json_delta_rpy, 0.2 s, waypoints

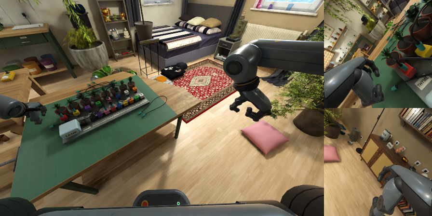R 391 -337 193, 0 -1 -100, -57 -82 1, 28, tips 17 16 107, 27 77 109, 6 44 74, -13 41 66. L 484 613 80, -4 24 -97, -88 -46 -8, 10, tips 17 -28 107, 26 -65 109, 6 -44 75, -13 -40 67. Base. Head -1 47. Camera 129 -2 529, 68 -2 -74, -3 -100 0

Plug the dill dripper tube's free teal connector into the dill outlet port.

{"right": {"position": {"x": 0.1, "y": -0.1, "z": 0.0}, "thumb": {"thumb_x": 0.5, "thumb_y": -0.5, "thumb_z": -0.1}, "index": {"index_x": -0.3, "index_y": -0.5, "index_z": -0.1}, "middle": {"middle_x": 0.0, "middle_y": 0.0, "middle_z": 0.1}, "ring": {"ring_x": 0.0, "ring_y": 0.0, "ring_z": 0.1}}, "left": {"position": {"x": -4.3, "y": -6.2, "z": -26.0}, "rotation": {"roll": 2.5, "pitch": 0.4, "yaw": 1.5}, "thumb": {"thumb_x": -0.5, "thumb_y": 0.1, "thumb_z": 0.0}, "index": {"index_x": -0.3, "index_y": -0.1, "index_z": 0.0}, "middle": {"middle_x": 0.0, "middle_y": -0.6, "middle_z": -0.1}, "ring": {"ring_x": -0.2, "ring_y": -0.6, "ring_z": -0.4}}, "base": {"forward": -0.1, "left": 0.0, "turn_left": 0.0}}
